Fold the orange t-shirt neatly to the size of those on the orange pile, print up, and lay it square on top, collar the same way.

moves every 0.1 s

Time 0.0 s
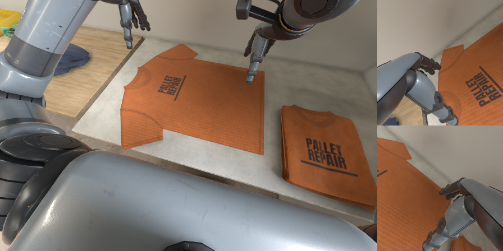C562 R545558327501600500529500596096t517487622i529606624m506607625r482607621e615534263 L458558367500600499472499404096t517513622i529394623m506393625r482393621e392562299 E515562

hold
E490499
E465497
E432493
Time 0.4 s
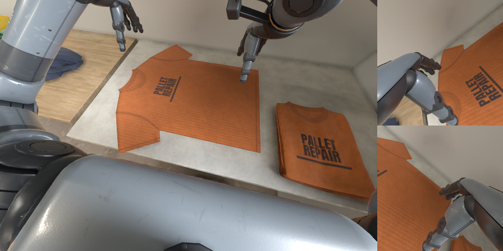C562 R538558330501600500522500598096t517487622i529606624m506607625r482607621e612534272 L448558363500600499479499402096t517513622i529394623m506393625r482393621e387562291 E511562

E402490
E384488
E385489
E405491
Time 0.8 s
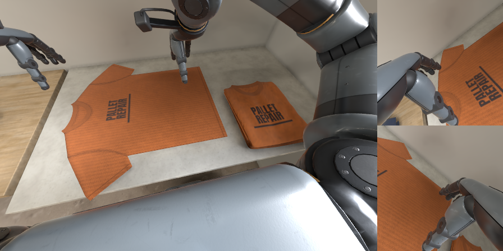C559 R489559336501600500475500597096t517487622i529606624m506607625r482607621e581535318 L394559326500600499525499403096t517513622i529394623m506393625r482393621e372563234 E484559

E439494
hold
hold
hold
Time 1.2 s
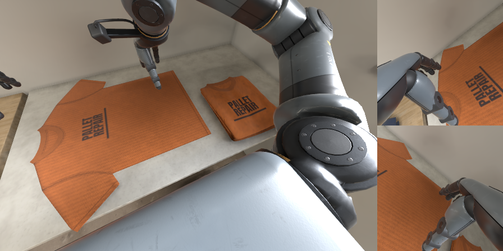C558 R473559334501600500461500592096t517487622i529606624m506607625r482607621e567536329 L381559308500600499540499408096t517513622i529394623m506393625r482393621e373563214 E475558

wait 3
E498500
E485495
E458485
E424472
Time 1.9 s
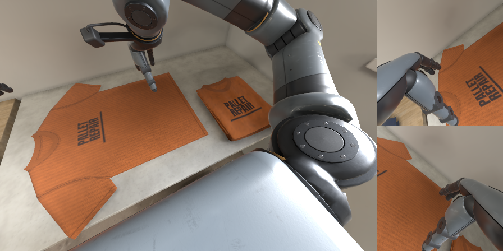C557 R467560332501600500455500590096t517487622i529606624m506607625r482607621e561536333 L376560301500600499545499411096t517513622i529394623m506393625r482393621e374563206 E472557

E392461
E371453
E363450
E371453
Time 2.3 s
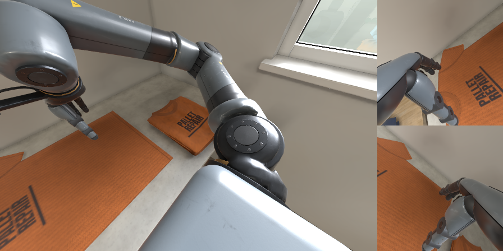C548 R428563308500600501423500563096t517487622i529606624m506607625r482607621e513539347 L358563242501600499578499437096t517513622i529394623m506393625r482393621e395567155 E447548

E392461
E425473
hold
hold
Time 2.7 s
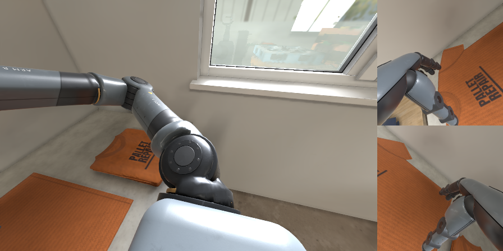C539 R400567267500600501403500523096t517487622i529606624m506607625r482607621e458543340 L366567177501600500598499478096t517513622i529394623m506393625r482393621e437571115 E421538

hold
hold
hold
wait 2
E506501
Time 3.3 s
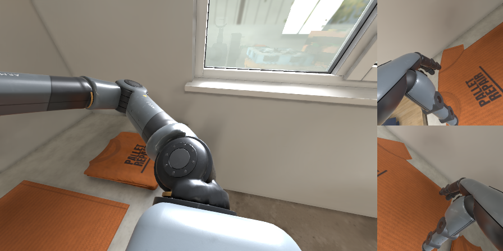C538 R399567265500600501402500521096t517487622i529606624m506607625r482607621e456543339 L367567174501600500598499480096t517513622i529394623m506393625r482393621e440571114 E420538

E525505
E553512
E584519
E614526
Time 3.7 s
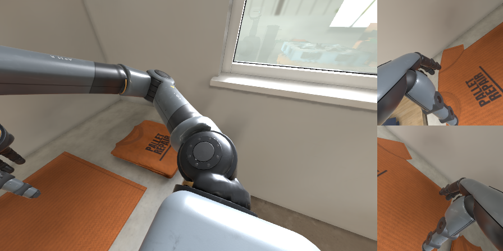C542 R411566287500600501410500543096t517487622i529606624m506607625r482607621e484542346 L358566207501600499591499458096t517513622i529394623m506393625r482393621e415570131 E434541

E637531
E654535
E661537
E660537
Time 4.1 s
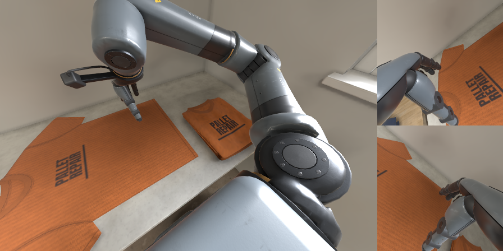C549 R457563326501600501447500585096t517487622i529606624m506607625r482607621e550539337 L369563286500600499554499416096t517513622i529394623m506393625r482393621e377567192 E466548

E650534
E631530
E605524
E572516
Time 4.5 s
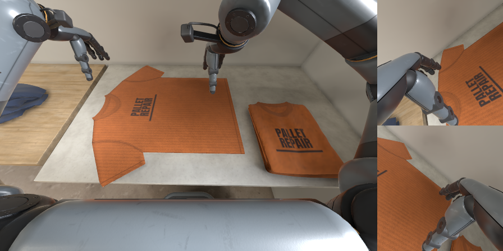C557 R523560333501600500507500600096t517487622i529606624m506607625r482607621e605536286 L430560353500600499493499400096t517513622i529394623m506393625r482393621e379563273 E502557

hold
hold
hold
hold
hold
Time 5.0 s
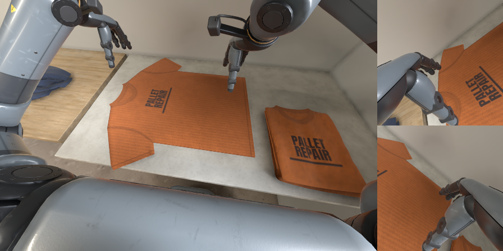C558 R533559331501600500517500599096t517487622i529606624m506607625r482607621e610536276 L442559359500600499484499401096t517513622i529394623m506393625r482393621e384563284 E508558

hold
hold
R504503497t500504501i500496501m500496500r500496500 L496503497t500496501i500504501m500504500r500505500
R509505495t500509502i499491501m500490500r501490500 L492506494t500491502i499509501m500510500r501510500
R513507493t500510501i499489501m500488500r501488500 L489508492t500490501i499511501m500512500r501512500
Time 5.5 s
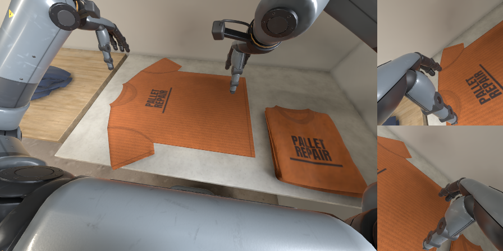C558 R535561329501600500517500599090t517493623i528599625m506600625r483600621e611536274 L439561358500600499484499401090t517507623i528401625m506400625r483400621e383564282 E508558

R515510491t500512501i499488500m500488500r501489500 L488509491t500488501i499512500m500512500r501512500
R516512490t500507500i500496500m500499500r501494500 L486512490t500493500i500504500m500501500r501506500
R518514490t500511501i500494501m500497500r500494500 L484515488t500489501i500506501m500503500r500505500
R519516490t500501500i500498500m500498500r500498500 L483517487t500499500i500502500m500502500r500502500
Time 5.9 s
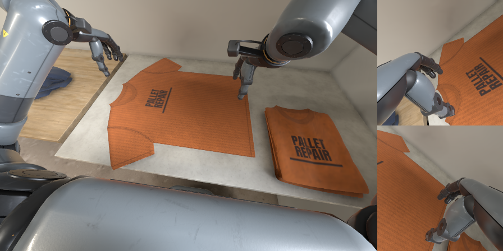C558 R542566325501600500517500599071t517505624i528590625m506594625r484590621e617537265 L433567353500600499484499401070t517495624i528410625m506406625r484410621e381570275 E508558

R520518489t500503500i500496500m500495500r500496500 L483518487t500497500i500504500m500505500r500504500
R520520488m500495500 L483520488m500505500
R520522488t500507500i500497500m500497500 L483522488500500500500t500491500i500504500m500503500
R518523489t501523498i499488499m500493499 L484523488t501475498i499513500m500507500
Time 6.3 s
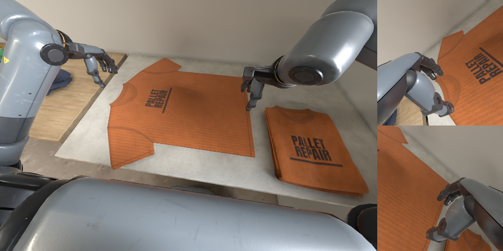C558 R551575320501600500517500599062t517509624i527586625m506588625r484588621e623537251 L425576348500600500484500401061t517490624i527414625m506412625r484413621e380578264 E508558

R517524490t500502500i500499500m500499500 L485525488t500498500i500501500m500502500
R516525491t500493500i500503500 L486525489t500508500i500497500
R515525492t499487500 L487526490m500498500
R512525492500500501500 L489526491
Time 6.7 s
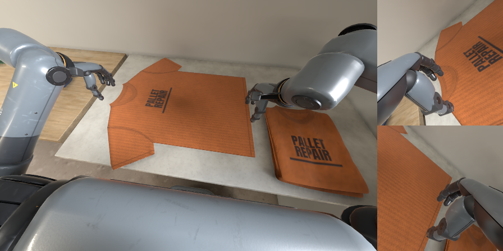C558 R557586316501600500517500599063t517507624i527587625m506587625r484587621e625535239 L419587344500600500484500401062t517492624i527414625m506413625r484413621e382586253 E508558

R510526493 L491526492
R509525494 L492525493501500500500
R507525495 L494525494
R506524496 L495524495
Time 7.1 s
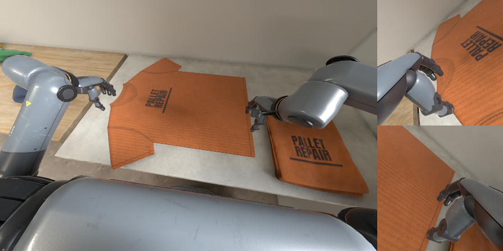C558 R561596313500600500516500599065t517506624i527587625m506588625r484587621e625533233 L416596341500600501484501401064t517494624i527414625m506413625r484413621e385591243 E508558

R505523497 L496522496
R504521498 L496521497
R502518498 L497518497
R502515498 L498515498
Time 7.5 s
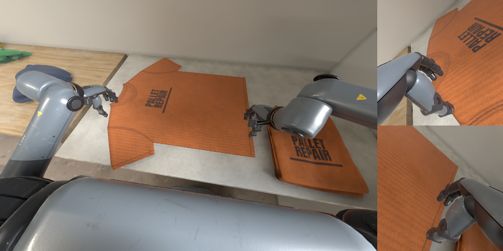C558 R562605312500600500516500599065t517506624i527587625m506588625r484587621e626535232 L415605340500600501484501401064t517494624i527414625m506413625r484413621e387593237 E508558

R501512499 L499512498
R500507499 L500507499
hold
L500500500
hold
R500500500 L500500500
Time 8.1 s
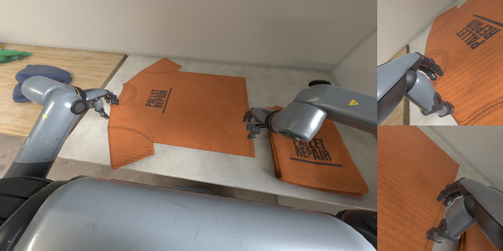C558 R562608312500600500517500599065t517506624i527587625m506588625r484587621e626537233 L415608339500600501484501401064t517494624i527414625m506413625r484413621e387594235 E508558

R501504500 L500504500
R500508500 L500508500
R500511500 L500511500
R500512500 L500512500
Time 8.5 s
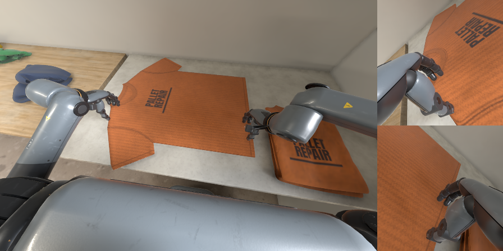C558 R563611312500600500516500599065t517506624i527587625m506588625r484587621e626539233 L415611339500600500484501401064t517494624i527414625m506413625r484413621e388594234 E508558

R500512500 L501512500
R500510500 L501510500
L500505500
R500501500
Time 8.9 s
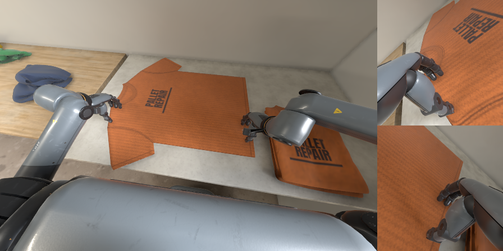C558 R563615312500600500516500599065t517506624i527587625m506588625r484587621e626541234 L415615339500600500484500401064t517494624i527414625m506413625r484413621e389595233 E508558

hold
hold
R500502500 L500502500
R500504500 L500504500
hold
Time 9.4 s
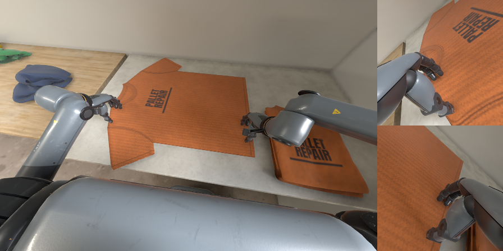C558 R563616312500600500516500599065t517506624i527587625m506588625r484587621e626542234 L415616339500600500484500401064t517494624i527414625m506413625r484413621e389595232 E508558

hold
hold
R500501500 L500501500
R500503500 L500502500
L500502500
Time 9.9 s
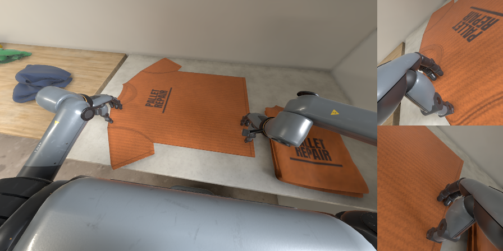C558 R563617312500600500516500599065t517506624i527587625m506588625r484587621e626542235 L415617339500600500483501401064t517494624i527414625m506413625r484413621e389596232 E508558

hold
hold
R500501500 L500501500
R500502500 L500502500
L500502500
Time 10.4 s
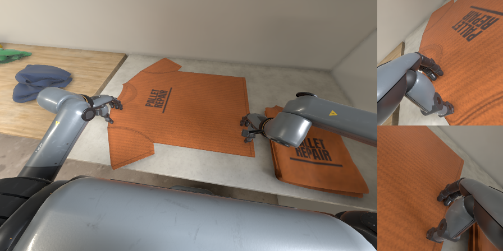C558 R563618312500600500516500599065t517506624i527587625m506588625r484587621e626543235 L415618339500600500483501401064t517494624i527414625m506413625r484413621e389596232 E508558

hold
Lt500498500i500501500m500501500r500504500
Lt500494500i500503500m500502500r501506500
Lt500489500i500506500m500504500
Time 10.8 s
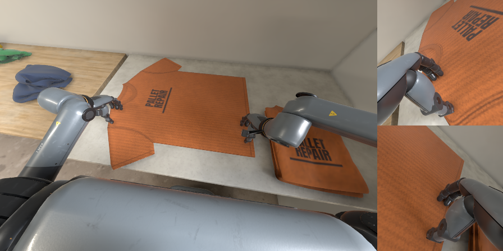C558 R563618312500600500516500599065t517506624i527587625m506588625r484587621e626543235 L415618339500600500484501401061t517492624i527415625m506414625r484416621e389596232 E508558

R500502500m500499500 L500501500t500491500r500504500
R500503500 L500502500t500495499i500504499m500504499r500504500
Li500503499m500505499r501506500
Li500503500m500505500r501506500
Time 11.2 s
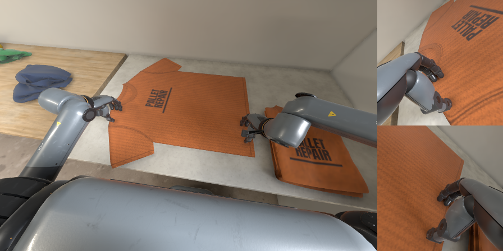C558 R563618312500600501516499599065t517506624i527587625m506587624r484587621e626543235 L415618339500600501484501401048t517484623i527420624m506418624r485421621e390596232 E508558

Lr500505500
Lm500503500r500503500
Lm500502500r500503500
Li500501500m500502500
Lr500502500
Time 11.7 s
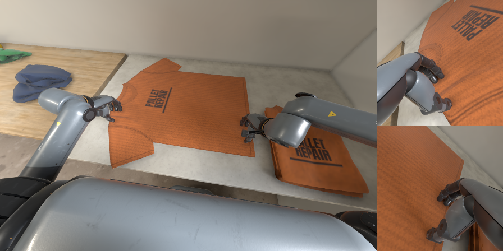C558 R563618312500600501516499599065t517506624i527587625m506587624r484587621e626543235 L415618339500600501483501401045t517484623i526422625m506423624r485428621e390596232 E508558

Rm500500501 Li500501500
Lm500501500
Rt501501500 Li500501500
Lm500501500r500501500
Rt500503500i500498500m500497500r500497500 Lt500497500i500503500m500502500
Rt500505500i500496500m500495500r500495500 Lt501484498i499510498m500506499
Rt500505500 L500501500t502470493i499518496m500510498
Rt500505500i500496500m500495500r500495500 Lt504461486i498523494m500514497r500502500
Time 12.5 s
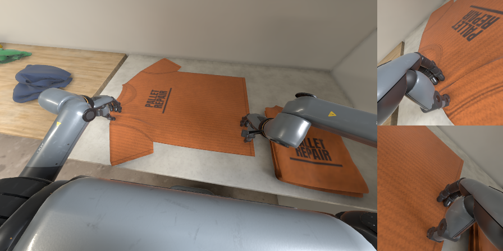C558 R563618312500600501516499599060t517508623i527585625m506585625r484584621e626543235 L415618339500600501483501401031t518476623i526429624m506427624r485429621e390596232 E508558

Rt500505500i500495500m500495500r500495500 Lt503470487i498519495m500513497r500505500
Rt500505500m500495500r500495500 Lt502482492i499513496m500511498r501507500
Rt500505500i500495500m500495500r500495500 L500500501t502483492i499515495m500509498r501507500
Ri500495500m500495500r500495500 Lt502481491i499517494m500509498r501507500
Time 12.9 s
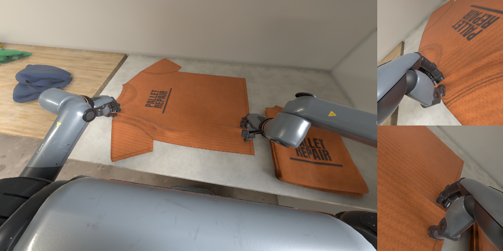C558 R563618312500600500516499599051t517513623i527580625m506580624r485578621e626543235 L415619339500600501484501401000t519455618i525439623m506438623r486436621e390596232 E508558

Rt500504500i500495500m500495500r500495500 Lt502480490i498519493m500510497r501506500
Rt500504500i500495500m500495500r500495500 Lm500511497
Rt500504500i499495500m500495500r500495500 Lt503478488i498521492m500511496r500504500
Rt500504500i499494500m500495500r500495500 Lm500511496
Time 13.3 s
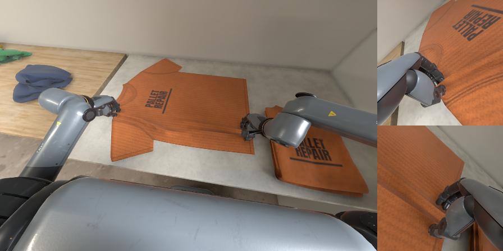C558 R562618312500600500516500599043t517516624i526576625m506575624r485572621e626543235 L415618339500600501483501401000t519455618i525439624m506440624r486442621e390596232 E508558

Rt500505500i499494500m500495500r500495500 Lt503477488m500511496r500503500
Rt500505500i499494500m500495500r500495500 Lt503476487i498522491m500512495
Rt500505500i499494500m500495500r500495500 Lt503475487r500502500
Rt500505500i499493500m500495500r500495500 Li498523490m500513495r500502500
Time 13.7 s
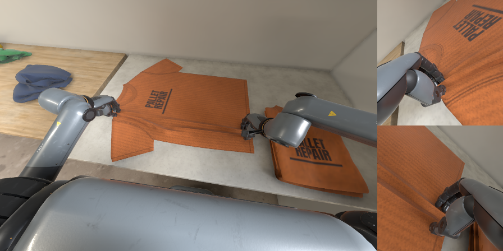C558 R562618312500600500516500599032t517520624i526569625m506568624r486565621e626543235 L415618339500600501483501401000t519456619i525440624m506441624r487445621e390596232 E508558

Rt500505500i499493499m500495500r500495500 Lt503474486
Rt500505500i499493499m500495500r500495500
Rt500506500i499493500m500495500r500494500 Li498524489m500513494r500501500
Rt500506500m500495500r500494500 Lt503474485
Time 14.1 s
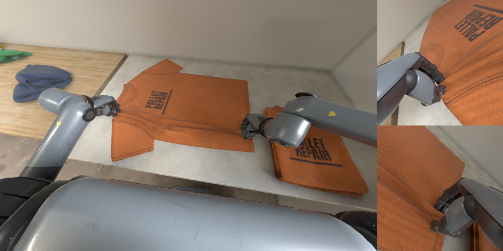C558 R562618312500600500516500599022t517524624i525562625m506562624r486559621e626543235 L415618339500600501483501401000t519455620i525440625m506441625r487447621e390596232 E508558

Rt500507500i499494500m500495500r501494500
Rt500506500i499493499m500495500r501494500
R501503500t500507500i499493499m500495500r501494500
Rt500507500i499493500m500495500r501494500
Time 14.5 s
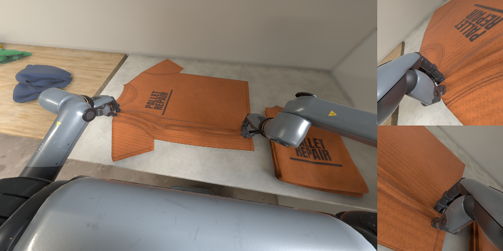C558 R562618312500600500516500599011t517529624i524556625m506557625r487553621e626543235 L415618339500600501483501401000t519455620i525440625m506441625r487447621e390596232 E508558

Rt500508500i499494500m500495500
Rt500509499i499493499m500495500
Rt500504499m500494500
Ri500497499m500494499
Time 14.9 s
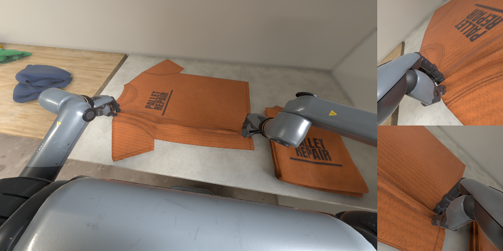C558 R562618312500600500516500599003t516532625i524551625m506552626r487548621e627543235 L415618339500600501483501401000t519455620i525440625m506441625r487447621e390596232 E508558

Rt502521493i499489496m500495497
Rt504536485i498481492m500492495
Rt507547476i498475487m500489493
hold
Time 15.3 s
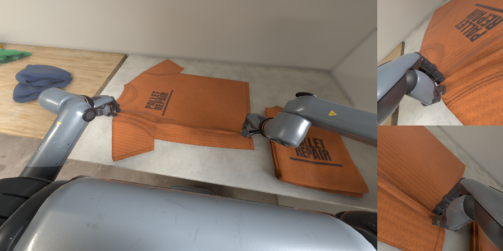C558 R562618312500600500516500599001t516533625i524550625m506552625r487548621e627543235 L415618339500600501483501401000t519455620i525440625m506441625r487447621e390596232 E508558

Ri498476487 L500502500
hold
hold
Rm500486492
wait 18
R501500502 L500499502
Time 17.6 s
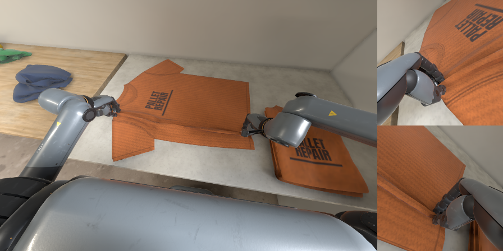C558 R562618312500600500516500599001t516535624i524551625m506553625r487548621e626543235 L415618339500600501483501401000t519455620i525440625m506441625r487447621e390596232 E508558

R502497504 L501495504
R502493506 L501491506m500513494
R501489507 L501488507t503473485
R501486508 L501487508
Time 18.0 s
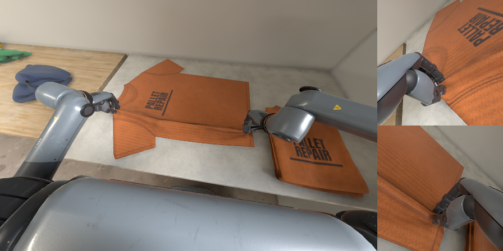C558 R563614314500600500517500599001t516535624i524551625m506554625r487548621e626542235 L415614342500600500483500401000t519455620i525440625m506441625r487447621e388595235 E508558

R501485508 L501486508m500513494r500501500
R502486508 L500486508i498525489
R502488507 L500487507m500514494
R501489506 L501490506
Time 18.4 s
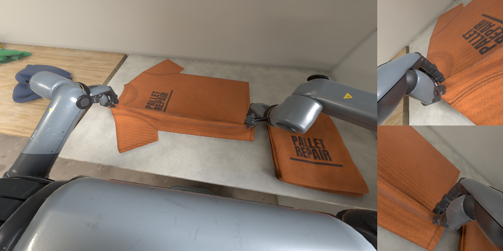C558 R564608317500600500517500599001t516535624i524551625m506554625r487548621e626540236 L415608345500600501484501401000t519455620i525440625m506442625r487448621e387594241 E508558

R501492504 L501493504i498525489r500501500
R500496502 L500496502t503472484
R500499501 Li498526488m500514493
hold
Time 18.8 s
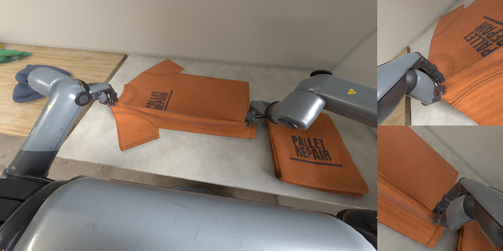C558 R564607318500600500517500599001t516535624i524551625m506554625r487548621e626540236 L416607346500600500484500401000t519456620i525440625m506442625r487449621e386593243 E508558

hold
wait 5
R501497502 L501497503
R501494504 L501494505
R501491506 L501491507
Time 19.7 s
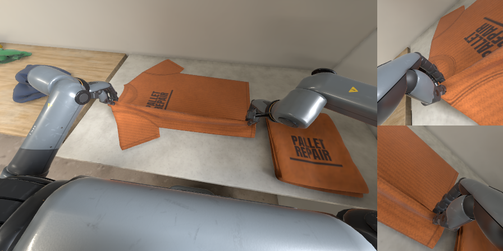C558 R564605319500600500517500599001t516535624i524551625m506554625r487548621e626540236 L416606347500600500484500401000t519456620i525440625m506442625r487449621e386593244 E508558

R501490507 L502490509500501500500
R502489508500501500500 L502489510
R503487509 L502487511
R502486510 L502485512
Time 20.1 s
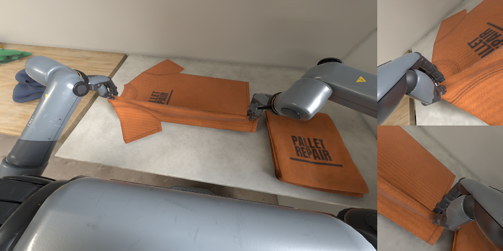C558 R565601323500600500517500598001t516535624i524551625m506554625r487548621e626540238 L417601351500600500483500401000t519456620i525440625m506442625r487449621e385591250 E508558

R502485511 L502485513500501500500
R503484512 L502484515
R503483513500501500500 L503483516
R503482514 L503482516
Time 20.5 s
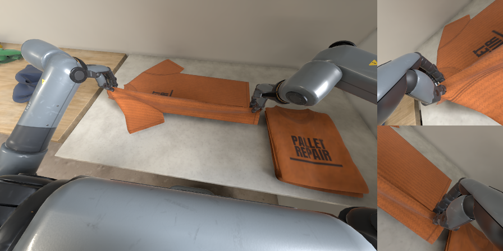C558 R566595327500600500518500598001t516535624i524551625m506554625r487548621e626540240 L418595357500600500482500402000t519456620i525440625m506442625r487449621e384587259 E508558

R503481515 L503481517500501500500
R503481515500501500500 L504480519
R504481516 L504480520
R504481517 L504481519500501500500
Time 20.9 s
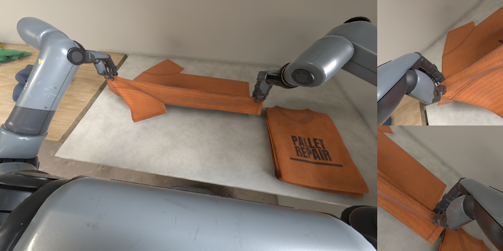C558 R567587334500600500519500598001t516535624i524551625m506554625r487548621e625541245 L419587364500600500481500402000t519456620i525440625m506442625r487449621e384582270 E508558

R504481517 L504480520
R504481517500501500500 L504480520501501500500
R504481517 L504481520
R504482518 L503481520
